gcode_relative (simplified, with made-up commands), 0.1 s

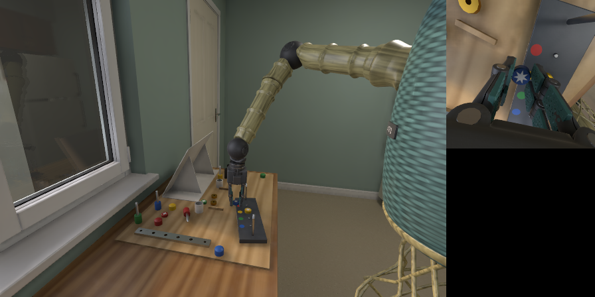R 626 -261 81, 0 1 -100, -93 -38 0, 26. Base. Camera 331 539 563, 39 -88 -28, -91 -41 1

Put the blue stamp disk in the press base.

G91 G1 X-18.0 Y15.7 Z0.3 A0.0 B0.0 C0.0 S0.0
